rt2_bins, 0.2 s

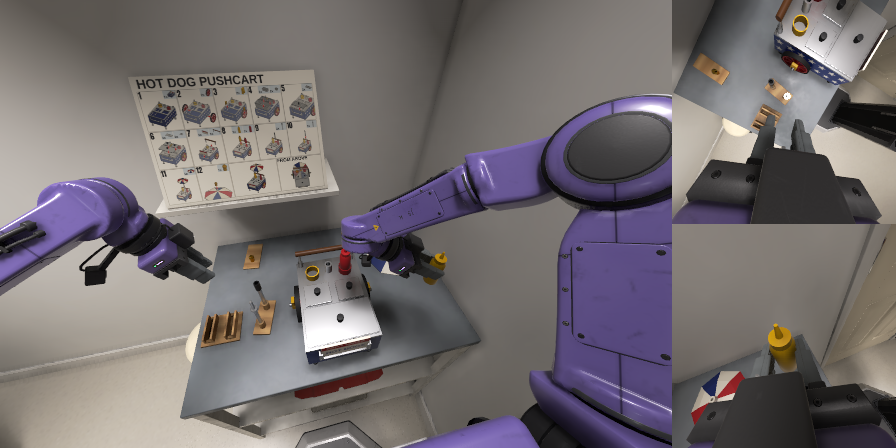R 394 -307 283, -21 -84 -51, -97 24 0, 32. L 461 197 324, 10 -32 -94, -95 -32 1, 26. Base. Head -12 43. Camera 131 -17 717, 72 -15 -68, -21 -98 0

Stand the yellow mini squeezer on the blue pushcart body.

0 135 142 162 128 128 153 196 128 128 128 128 128 128 186 128 128 128 128 128
